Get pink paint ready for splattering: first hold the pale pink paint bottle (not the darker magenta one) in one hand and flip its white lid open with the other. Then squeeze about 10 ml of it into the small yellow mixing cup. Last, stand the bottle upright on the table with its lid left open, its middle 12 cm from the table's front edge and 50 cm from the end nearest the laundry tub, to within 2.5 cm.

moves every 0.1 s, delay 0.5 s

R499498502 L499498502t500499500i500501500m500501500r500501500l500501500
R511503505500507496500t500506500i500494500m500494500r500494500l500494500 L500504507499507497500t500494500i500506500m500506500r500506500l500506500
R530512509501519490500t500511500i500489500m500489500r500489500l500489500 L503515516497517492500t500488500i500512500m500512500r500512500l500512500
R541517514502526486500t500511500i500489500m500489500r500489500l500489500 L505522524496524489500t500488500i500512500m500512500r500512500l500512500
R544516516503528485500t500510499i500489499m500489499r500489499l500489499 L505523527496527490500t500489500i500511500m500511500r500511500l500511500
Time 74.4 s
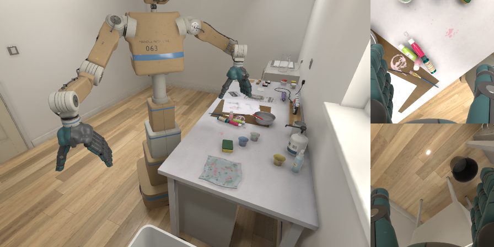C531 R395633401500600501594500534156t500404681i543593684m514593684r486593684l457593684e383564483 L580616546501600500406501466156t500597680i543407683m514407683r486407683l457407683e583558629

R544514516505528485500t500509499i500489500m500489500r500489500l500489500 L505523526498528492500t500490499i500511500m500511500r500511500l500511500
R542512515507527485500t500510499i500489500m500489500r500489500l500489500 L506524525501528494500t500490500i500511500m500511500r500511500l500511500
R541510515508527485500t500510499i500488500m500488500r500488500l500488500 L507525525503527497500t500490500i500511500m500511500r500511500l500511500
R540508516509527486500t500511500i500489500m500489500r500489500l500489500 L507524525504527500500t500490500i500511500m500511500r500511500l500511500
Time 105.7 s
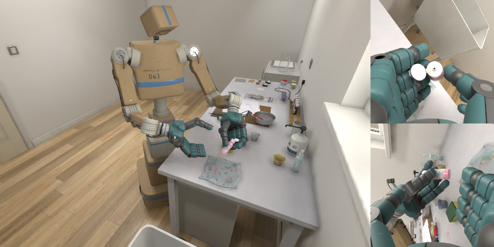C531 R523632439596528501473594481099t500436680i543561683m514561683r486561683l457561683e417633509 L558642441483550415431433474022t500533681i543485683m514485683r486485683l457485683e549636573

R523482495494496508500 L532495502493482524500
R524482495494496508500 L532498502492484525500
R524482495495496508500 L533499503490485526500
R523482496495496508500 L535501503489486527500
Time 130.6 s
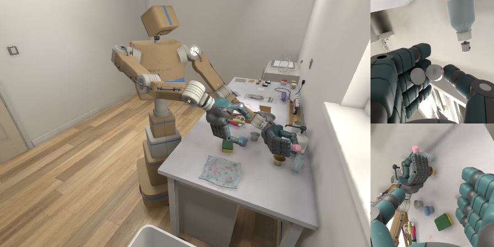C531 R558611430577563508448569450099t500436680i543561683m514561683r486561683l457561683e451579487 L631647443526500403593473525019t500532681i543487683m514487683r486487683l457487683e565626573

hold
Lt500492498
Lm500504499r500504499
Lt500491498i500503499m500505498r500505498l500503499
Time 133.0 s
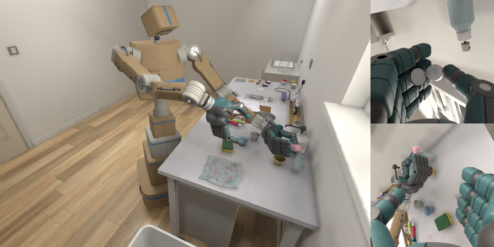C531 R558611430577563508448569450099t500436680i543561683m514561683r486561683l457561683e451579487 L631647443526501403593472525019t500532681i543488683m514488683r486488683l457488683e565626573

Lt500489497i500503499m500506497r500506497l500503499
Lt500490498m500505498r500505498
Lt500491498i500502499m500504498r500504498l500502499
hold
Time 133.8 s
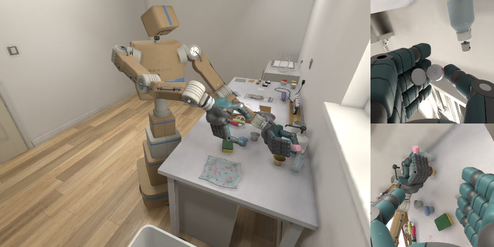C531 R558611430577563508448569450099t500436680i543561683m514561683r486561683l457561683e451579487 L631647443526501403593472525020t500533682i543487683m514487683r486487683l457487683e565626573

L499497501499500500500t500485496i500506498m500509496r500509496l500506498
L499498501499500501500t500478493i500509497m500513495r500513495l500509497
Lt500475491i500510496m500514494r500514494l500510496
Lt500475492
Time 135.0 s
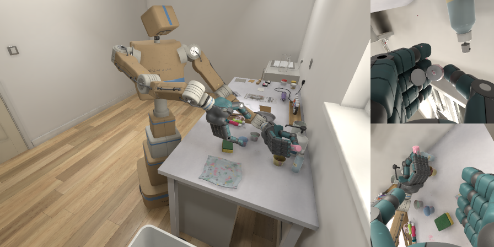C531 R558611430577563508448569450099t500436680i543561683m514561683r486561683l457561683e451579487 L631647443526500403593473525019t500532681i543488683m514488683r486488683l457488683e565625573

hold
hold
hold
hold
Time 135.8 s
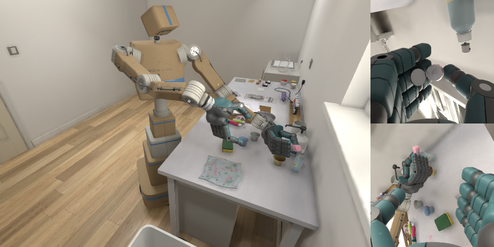C531 R558611430577563508448569450099t500436680i543561683m514561683r486561683l457561683e451579487 L631647443526500403593473525019t500532681i543488683m514488683r486488683l457488683e565625573

Lt500489497i500503499m500506497r500506497l500503499
Lt500490498i500503499m500505498r500505498l500503499
Lt500491498i500502499m500504498r500504498l500502499
hold
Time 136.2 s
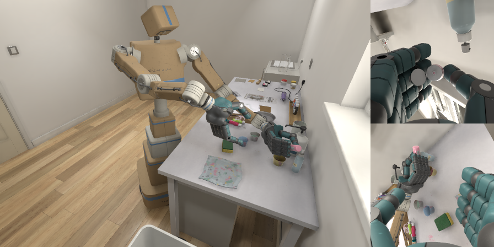C531 R558611430577563508448569450099t500436680i543561683m514561683r486561683l457561683e451579487 L631647443526500403593473525019t500533681i543488683m514488683r486488683l457488683e565625573

hold
Lt500488497i500504499m500508497r500507497l500504499
L498496501t500481494i500507497m500511495r500511495l500507497
Lt500475491i500510496m500514494r500514494l500510496
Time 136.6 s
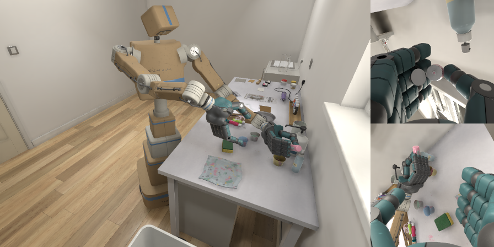C531 R558611430577563508448569450099t500436680i543561683m514561683r486561683l457561683e451579487 L631647443526500403593473525020t500533681i543487684m514487684r486487684l457487684e565625573

hold
L498497501t500476492
hold
L498497501
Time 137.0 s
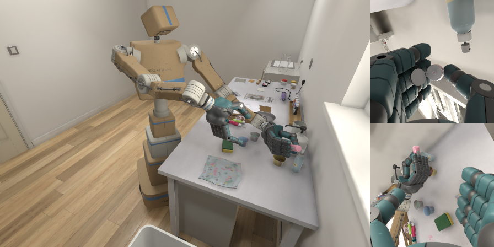C531 R558611430577563508448569450099t500436680i543561683m514561683r486561683l457561683e451579487 L631647443526500403593473525020t500533681i543487683m514487683r486487684l457487683e565625573

hold
hold
hold
hold
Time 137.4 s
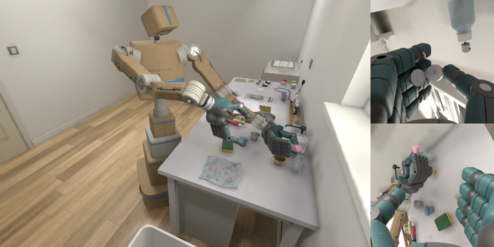C531 R558611430577563508448569450099t500436680i543561683m514561683r486561683l457561683e451579487 L631647443526500403593473525019t500532681i543488683m514488683r486488683l457488683e565625572

hold
hold
hold
Lt500479494i500508497m500511495r500511495l500508497
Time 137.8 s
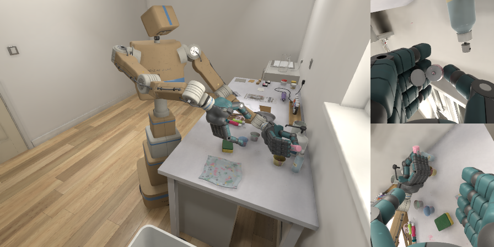C531 R558611430577563508448569450099t500436680i543561683m514561683r486561683l457561683e451579487 L631647443526500403593473525019t500532681i543488683m514488683r486488683l457488683e565625572

Lt500484496i500506498m500509496r500509496l500506498
Lt500487498i500505499m500508497r500508497l500505499
Lt500488497i500504499m500507497r500507497l500504499
Lt500489498i500503499m500506498r500506498l500503499
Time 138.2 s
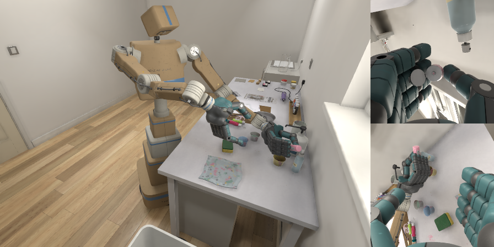C531 R558611430577563508448569450099t500436680i543561683m514561683r486561683l457561683e451579487 L631647443526500403593473525019t500532681i543488683m514488683r486488683l457488683e565625572

Lt500490497m500505498r500505498
Li500502499m500504498r500504498l500502499
Lt500491498
Lm500504499r500504499
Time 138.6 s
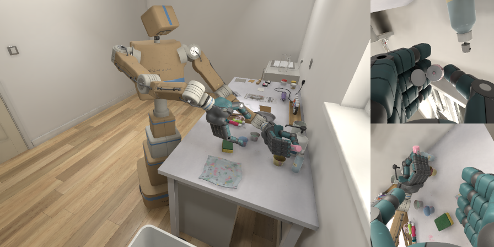C531 R558611430577563508448569450099t500436680i543561683m514561683r486561683l457561683e451579487 L631647443526500403593473525019t500533681i543487683m514487683r486487683l457488683e565625572

Lm500504499r500504499
Lt500492499l500502500
L496495502501501497500t500492498i500503499m500505498r500505498l500503499
L481488508504505488500t500489498i500504499m500507498r500507498l500504499
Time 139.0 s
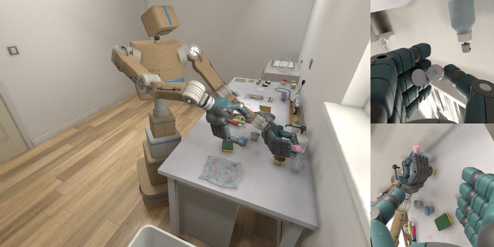C531 R558611430577563508448569450099t500436680i543561683m514561683r486561683l457561683e451579487 L631647443526500403593473525020t500533681i543487683m514487683r486487683l457487683e565625572

L466481514508510478500t500488497m500508497r500508497
L460480520510512474500
L460481522510513473500
L462486524509514473500
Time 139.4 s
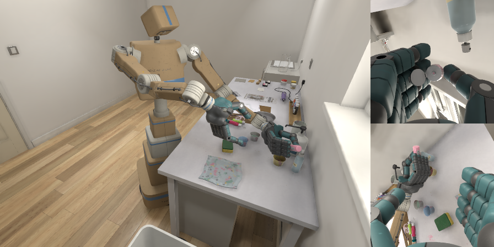C531 R558611430577563508448569450099t500436680i543561683m514561683r486561683l457561683e451579487 L631647443526500403593473525021t500533681i543487684m514486684r486486684l457487684e565625572

L464489526508515473500
L465492530508516473500
L466493532508516473500
L467495533507517473500
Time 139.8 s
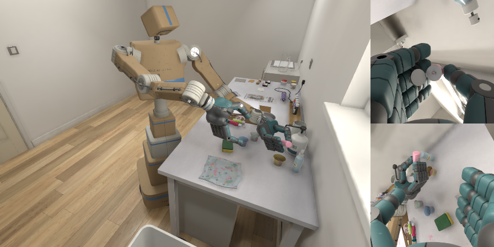C531 R558611430577563508448569450099t500436680i543561683m514561683r486561683l457561683e451579487 L619642447515504401584447510020t500533682i543487684m514487684r486487684l457487684e566628585

L467496533506517474500
L469498533505518474500
L471500533504519474500
L473502533502520475500
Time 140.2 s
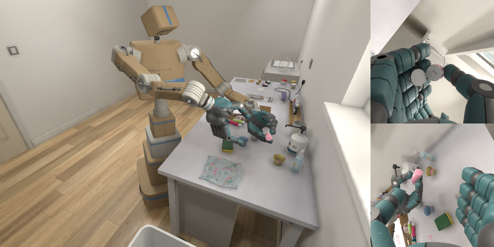C531 R558611430577563508448569450099t500436680i543561683m514561683r486561683l457561683e451578487 L604638458499515401556418487020t500533682i543487684m514487684r486487684l457487684e569627600

L474503532501520476500
L475504532501521476500
L475505533500521475500
L476505533500521475500
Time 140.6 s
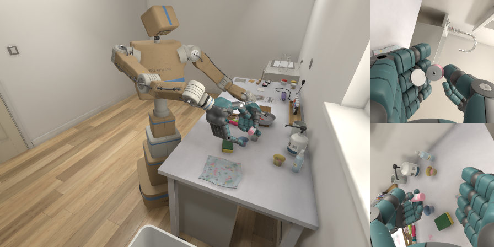C531 R558611430577563508448569450099t500436680i543561683m514561683r486561683l457561683e451578487 L590637473484529406514406469020t500533682i543487684m514487684r486487684l457487684e574621615

L476505533500521476500
L476506533500522477500
L477508533500523478500
L478509532499523479500
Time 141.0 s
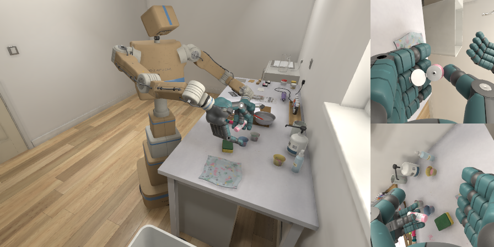C531 R558611430577563508448569450099t500436680i543561683m514561683r486561683l457561683e451578487 L579640486471540413470410468020t500533682i543487684m514487684r486487684l457487684e578612625

L479510532497524480500
L480512532497525480500
L481513531497525481500
L481513531497525482500
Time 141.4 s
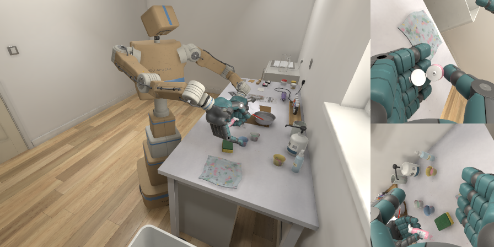C531 R558611430577563508448569450099t500436680i543561683m514561683r486561683l457561683e451578487 L569643500462553424432428484020t500533682i543487684m514487684r486487684l457487684e581603633

L481512531497525482500
L480513531497525481500
L480513531497524481500
L481514531496521482500
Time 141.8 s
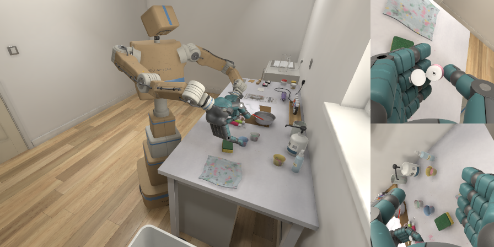C531 R558611430577563508448569450099t500436680i543561683m514561683r486561683l457561683e451578486 L560649514456564437413453514020t500533682i543487684m514487684r486487684l457487684e582596639

L482515530495519483500
L484515526495515486500
L487516520496511489500
R497498502 L491517514497508492500
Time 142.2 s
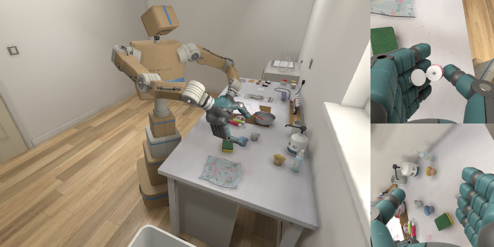C531 R558611430577563508448569450099t500436680i543561683m514561683r486561683l457561683e451578486 L552656528454574451415480549020t500533682i543487684m514487684r486487684l457487684e581593643

L494515509498505495500
L497508505
L499502502
hold
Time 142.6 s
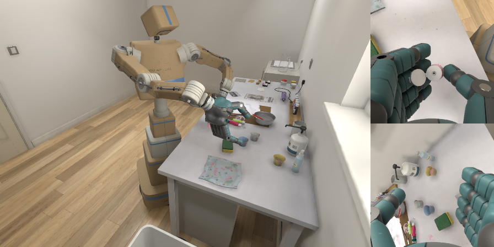C531 R558611430577563508448569450099t500436680i543561683m514561683r486561683l457561683e451578486 L544663540461581457430505572020t500533682i543487684m514487684r486487684l457487684e576594650

L499498500
hold
L499500500
L499502500
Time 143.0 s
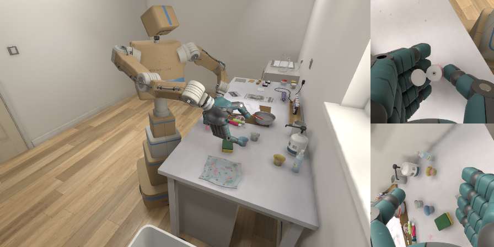C531 R558611430577563508448569450099t500436680i543561683m514561683r486561683l457561683e451577486 L542670544464583457437513577020t500533682i543487684m514487684r486487684l457487684e567602655

L499503500
L499503500
L499503500
L499504500
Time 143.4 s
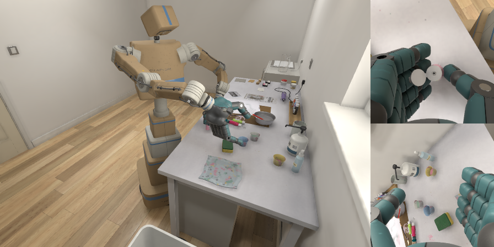C531 R558611430577563508448569450099t500436680i543561683m514561683r486561683l457561683e451577486 L542670544464583457437512577020t500533682i543487684m514487684r486487684l457487684e567603655

R497498502 L499498501
hold
hold
hold
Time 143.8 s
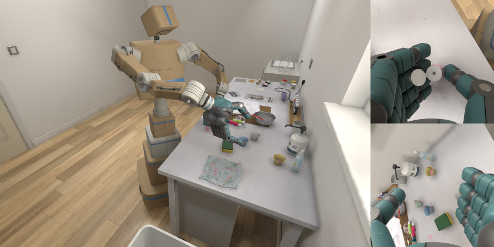C531 R558611430577563508448569450099t500436680i543561683m514561683r486561683l457561683e451577486 L542672544464583457437512577020t500533682i543487684m514487684r486487684l457487684e565606654

hold
hold
R487499503500502500500 Lt500491498m500506497r500506497
R477500503500504500500 Lt500496499i500501499m500502499r500502499l500501499
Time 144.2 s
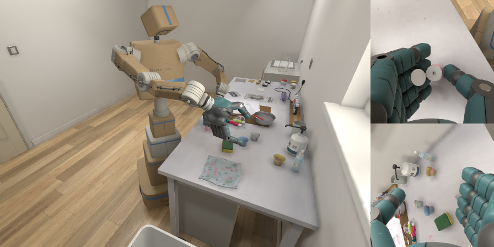C531 R558611430577563508448569450099t500436680i543561683m514561683r486561683l457561683e451576486 L542672544464583457437512577020t500533681i543487684m514487684r486487684l457487684e564606654

R471502502500505499500 L499498501t500501500i500499500m500499500r500499500l500499500
R470501501500504499500 Lt500501500
R469501502500504500500 Lt500502500i500498500m500498500r500498500l500498500
R470501502500505500500 L499499501t500502500i500497500m500497500r500497500l500497500
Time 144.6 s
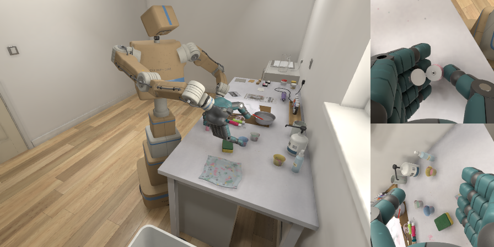C531 R558611430577563508448569450099t500436680i543561683m514561683r486561683l457561683e451577486 L542672544464583457437512577020t500533681i543487684m514487684r486487684l457487684e564606654

R470501502501505500500 Lt500505500i500494500m500493500r500493500l500494500
R469501501501504500500 Lt500510499i500486499m500482499r500483499l500486499
R469501501500504500500 Lt500513499i500481500m500481500r500481500l500481500
R470502501500505500500 Lt500516499i500484500m500484500r500484500l500484500
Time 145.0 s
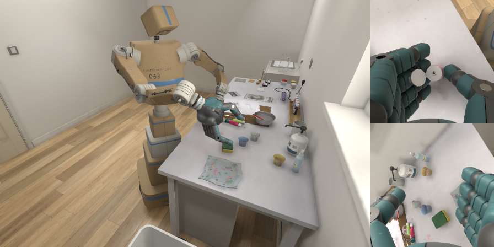C531 R548612430577563502445569453099t500436680i543561683m514561683r486561683l457561683e444594488 L542672544464583457437512577023t500534682i543486684m514486684r486486684l457486684e565606654

R470501501501505500500 Lt500514499i500482500m500482500r500482500l500482500
R470501501501505500500 Lt500509500
R469501501500504500500 Lt500503500
R470501500500504500500 Lt500499500
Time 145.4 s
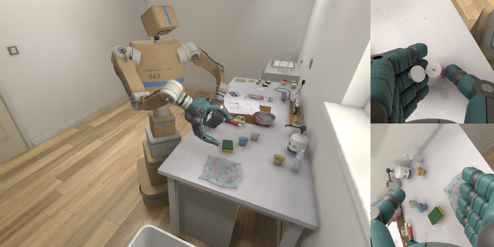C531 R535612430577563496441569458099t500436680i543561683m514561683r486561683l457561683e436606490 L542672544464583457437512577033t500538682i543479684m514479684r486479684l457479684e564606654

R470501500500505500500 L502493503t500497500
R470502501500505500500 L505485507t500496500
R470501501501505500500 L507479510
R470501500501504500500 L507478511
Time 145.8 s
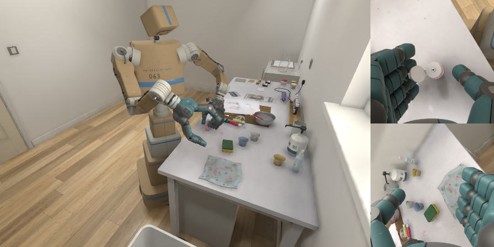C531 R522613430577563490438569463099t500436680i543561683m514561683r486561683l457561683e429614493 L542672544464583457437512577068t500552681i543458684m514458684r486458684l457458684e564606654

R473501500500504500500 L507480511
R478501501500503500500 L505483509
R483500501500503500500 L505485508
R485500500 L505487506
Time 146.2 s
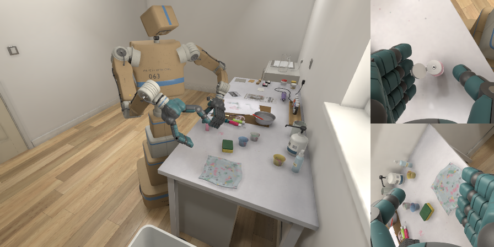C531 R510615429576563484435569467099t500436680i543561683m514561683r486561683l457561683e421620495 L543670545464583457437512577071t500551681i543455684m514455684r486455684l457455684e569599655

R490499500500501500500 L502491504
hold
hold
hold
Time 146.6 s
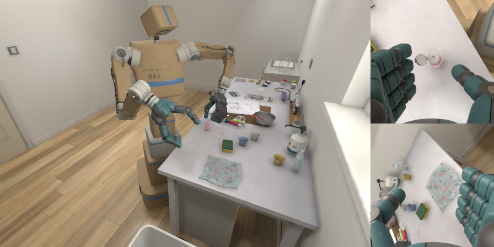C531 R499616429575563480433569472099t500436680i543561683m514561683r486561683l457561683e412624496 L546662549464583457437512577069t500550681i543455684m514455684r486455684l457455684e583568649

hold
R498495500e501495500 L499493501e500499502
R498488500e501489500 L499486501e499494503
R498480501e502481500 L499479502e499489506
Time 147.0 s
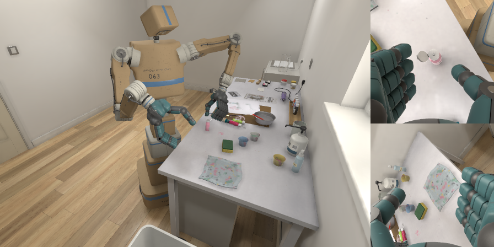C531 R495616429574563478433569473099t500436680i543561683m514561683r486561683l457561683e409625497 L548659550464583457437512577069t500549681i543455684m514455684r486455684l457455684e588548637

R499475501e502477499 L499474503e501473495
R499471501e503475497 L499470503e505443463
R498473500e502475498 L499471502e504451471
R498477499e502477500 L499474501e500479501
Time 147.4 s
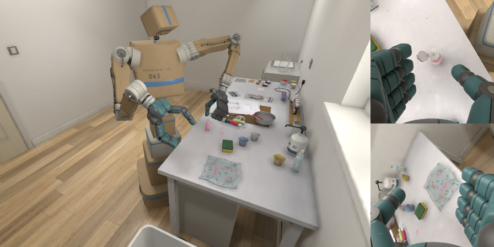C531 R495615429574564478433569473099t500436680i543561683m514561683r486561683l457561683e409625496 L548658550464583457437512577069t500549681i543455684m514455684r486455684l457455684e588547637

R499478502e502478500 L499474502e499485509
R499475503e502477500 L499474504e499482505
R498476501e502477500 L499474503e499483506
R498478500e502478500 L498475502e498492516
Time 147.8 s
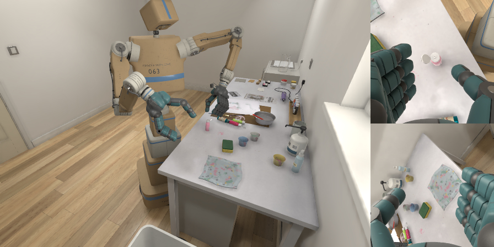C531 R495605429574563478433569473099t500436680i543561683m514561683r486561683l457561683e409615496 L548648550464583457437512577069t500549681i543455684m514455684r486455684l457455684e589531630

R499479500e502478500 L498476502e498497520
R499478501e502478500 L498476502e498495517
R499481501e502480502 L499479502e495512530
R498487501e502484503 L499485502e491528537
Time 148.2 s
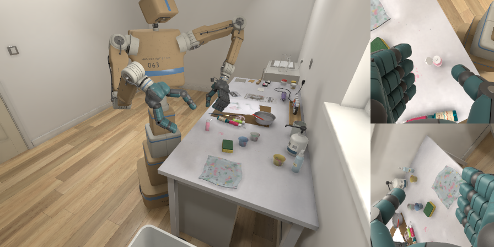C531 R495595429574563478433569473099t500436680i543561683m514561683r486561683l457561683e409605496 L548639550464583457437512577069t500549681i543455684m514455684r486455684l457455684e589520629

Le494521522
hold
hold
hold
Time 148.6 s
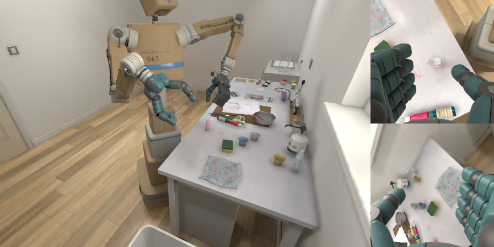C531 R495586429574563478433569473099t500436680i543561683m514561683r486561683l457561683e409596496 L548629550464583457437512577069t500549681i543455684m514455684r486455684l457455684e589515634

hold
hold
hold
hold
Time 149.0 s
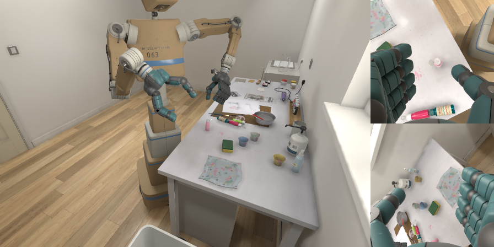C531 R495584429574564478433569473099t500436680i543561683m514561683r486561683l457561683e409592497 L548626551464583457437512577069t500549681i543455684m514455684r486455684l457455684e587521643

hold
hold
hold
hold
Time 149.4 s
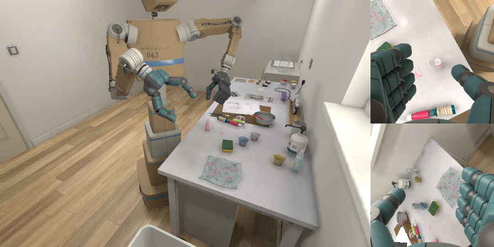C531 R495584429574564478433569473099t500436680i543561683m514561683r486561683l457561683e409592497 L548626550464583457437512577069t500549681i543455684m514455684r486455684l457455684e587521643

hold
hold
hold
hold
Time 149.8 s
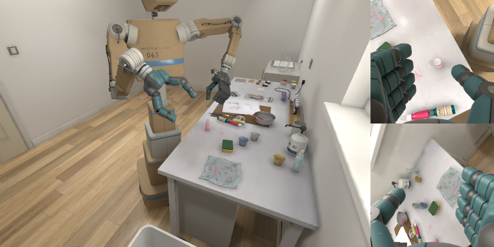C531 R495584429574564478433569473099t500436680i543561683m514561683r486561683l457561683e409592497 L548626550464583457437512577069t500549681i543455684m514455684r486455684l457455684e587521643

hold
hold
hold
hold
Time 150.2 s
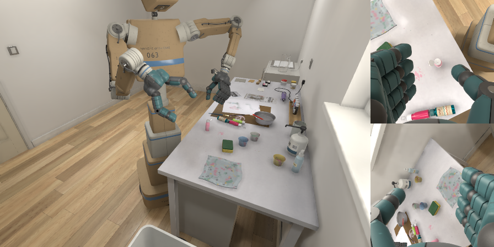C531 R495583429574564478433569473099t500436680i543561683m514561683r486561683l457561683e409592497 L548626550464583457437512577069t500549681i543455684m514455684r486455684l457455684e587521643

hold
hold
hold
hold
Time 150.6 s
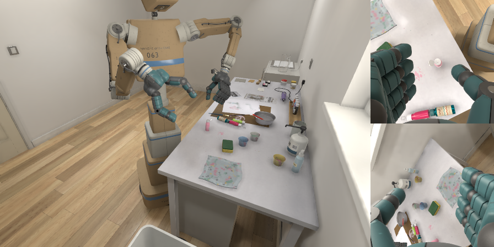C531 R495583429574564478433569473099t500436680i543561683m514561683r486561683l457561683e409592497 L548626550464583457437512577069t500549681i543455684m514455684r486455684l457455684e587521643

done
